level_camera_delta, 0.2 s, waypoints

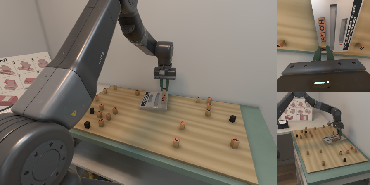R 130 340 808, 4 98 20, -98 0 21, 17. Camera 423, -2 41 91, 100 4 0

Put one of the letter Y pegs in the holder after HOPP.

R500504501500500500483
